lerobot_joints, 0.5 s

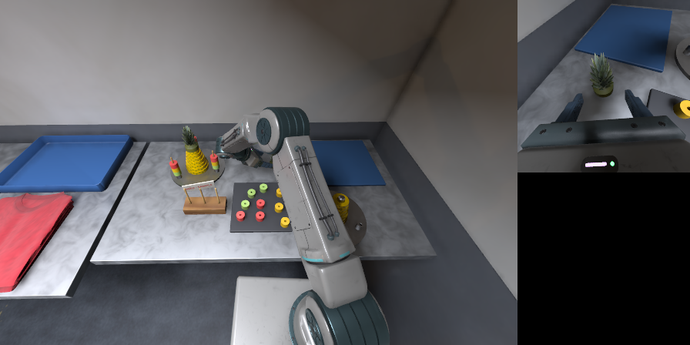R joints -18 56 19 84 -74 72 -45, 659 149 66, 39 -67 -64, -86 -50 0, 78. Torso joints 506. Base. Camera 2 153 715, 67 3 -75, 4 -100 0
{"j1.pos": -18.1, "j2.pos": 56.3, "j3.pos": 18.8, "j4.pos": 83.7, "j5.pos": -74.4, "j6.pos": 71.5, "j7.pos": -44.6, "grip.pos": 71, "t1.pos": 505.6, "forward.pos": 0.0, "left.pos": 0.0, "turn_left.pos": 0.0}

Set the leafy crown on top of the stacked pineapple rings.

{"j1.pos": -18.0, "j2.pos": 57.0, "j3.pos": 18.5, "j4.pos": 83.6, "j5.pos": -74.9, "j6.pos": 70.9, "j7.pos": -44.1, "grip.pos": 71, "t1.pos": 505.5, "forward.pos": 0.0, "left.pos": 0.0, "turn_left.pos": 0.0}
